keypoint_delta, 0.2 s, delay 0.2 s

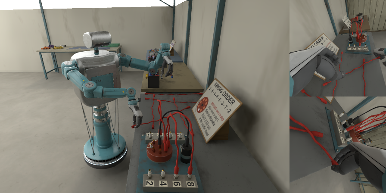R -73 664 1003, -21 97 -15, 57 0 -82, 12, tips 15 32 124, 21 60 125, 4 59 125. L 148 386 1282, -31 92 -24, -62 0 79, 32, tips 15 -23 124, 21 -70 126, 4 -71 125. Base. Camera 699, -1 41 91, 100 2 0

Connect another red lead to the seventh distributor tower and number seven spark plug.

R450455462507499490493499510t501519494i500489496m501493497 L509538416550516534542516539t500500500i500500500m500500499 B500500500
